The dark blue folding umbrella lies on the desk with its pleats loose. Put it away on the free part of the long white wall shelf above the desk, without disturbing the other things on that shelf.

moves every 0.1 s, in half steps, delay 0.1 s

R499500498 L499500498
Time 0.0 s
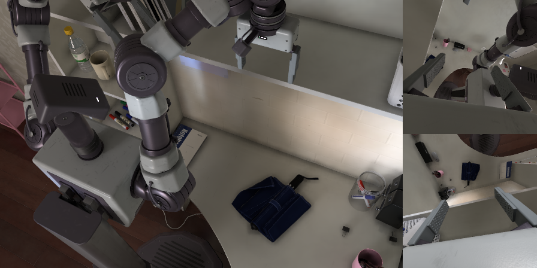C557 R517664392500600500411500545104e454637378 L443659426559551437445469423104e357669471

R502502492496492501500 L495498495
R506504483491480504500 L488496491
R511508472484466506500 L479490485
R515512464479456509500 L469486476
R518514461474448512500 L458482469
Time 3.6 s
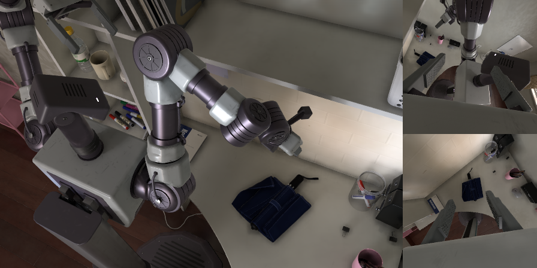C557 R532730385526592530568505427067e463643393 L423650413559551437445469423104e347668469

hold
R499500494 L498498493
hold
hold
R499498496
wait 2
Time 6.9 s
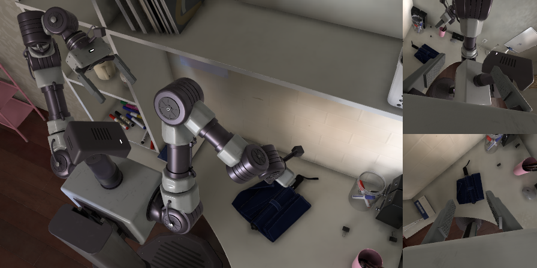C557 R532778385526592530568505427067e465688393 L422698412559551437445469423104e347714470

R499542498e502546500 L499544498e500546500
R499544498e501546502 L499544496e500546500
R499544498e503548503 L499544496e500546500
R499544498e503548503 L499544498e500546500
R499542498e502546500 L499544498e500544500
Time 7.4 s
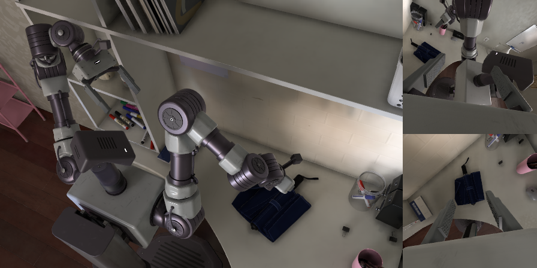C557 R532788385526592530568505427067e465699393 L422708412559551437445469423104e347725470

R500542498e502546500 L499542498e500544500
R500542498e502546500 L499542496e500544498
R499542498e500546500 L499542496e500544498
R499544498e502546500 L499546498e500546500
R499544498e501546502 L499544498e500546500
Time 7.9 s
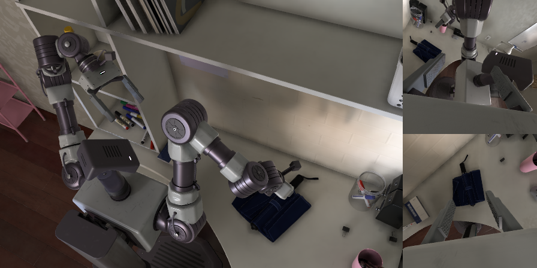C557 R532799385526592530568505427067e464710393 L422719412559551437445469423104e347736470

R499544498e503546503 L499544498e500546500
R499542498e501546502 L499542498e500544498
R499542498e502546500 L499544498e500544498
R499546498e502548500 L499546498e502546500
R499546498e502548500 L499546496e500546500
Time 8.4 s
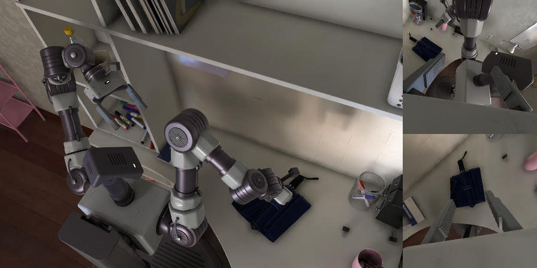C557 R532809385526592530568505427067e464721393 L422730412559551437445469423104e347747470

R500544498e501548502 L501544496e500546500
R500544498e503548503 L500546498e500546500
R499544498e501548502 L499544498e500546500
R499544498e502546500 L499544498e500546500
R499544498e500546500 L499542498e500544500
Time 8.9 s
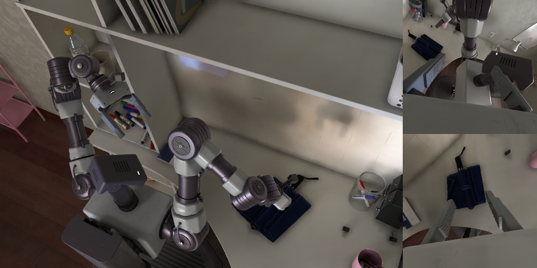C557 R532820385526592530568505427067e465732393 L423740412559551437445469423104e347757470

R499542498e500546500 L499542498e500544498
R498538500e498546500 L499538498e499540496
R500530500e494544499 L499532498e500534492
R500524498e496532499 L499524498e499526494
R499516498e500522500 L499518496e500518498
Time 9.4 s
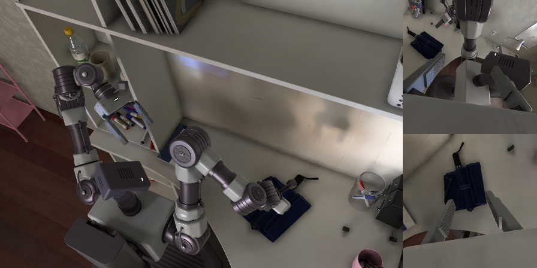C557 R532829385526592530568505427067e463742392 L422749412559551437445469423104e347766469

R499508498e504510501
hold
hold
R500526508500498500500
R499550520498498500500
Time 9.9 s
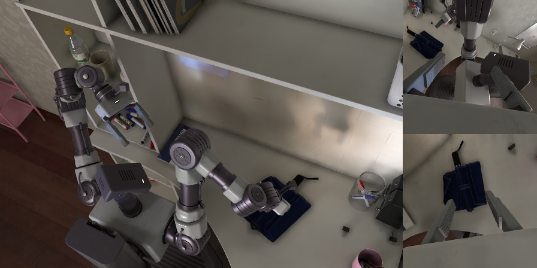C557 R532831385526592530568505427067e464743393 L422750412559551437445469423104e347767469

R500576533496498501500
R501586537496498501500
R499592539496498501500
R499592539496498499500e541554559 L499500498
R499590539496498499500e537560560
